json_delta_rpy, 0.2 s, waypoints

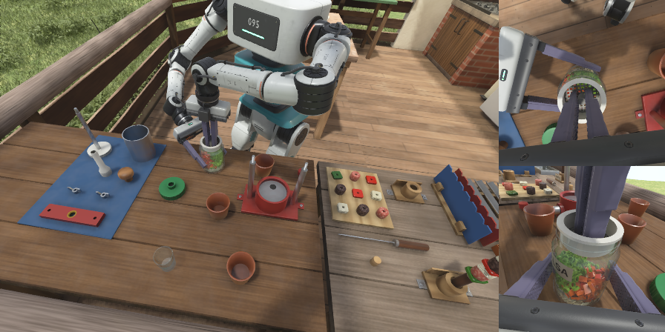R 407 79 47, 0 91 -42, 100 0 0, 88. L 406 72 119, 1 0 -100, -50 87 0, 12. Base. Camera 764 568 670, -51 -44 -74, -70 71 6

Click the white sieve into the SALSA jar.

{"right": {"position": {"x": -0.3, "y": 0.6, "z": 0.0}, "rotation": {"roll": -0.2, "pitch": 0.2, "yaw": -0.5}, "grip": 0.58}, "left": {"position": {"x": 0.1, "y": 0.1, "z": -10.1}, "rotation": {"roll": 0.1, "pitch": 0.4, "yaw": 0.4}, "grip": 0.00}, "base": {"forward": 0.0, "left": -0.1, "turn_left": 0.0}}
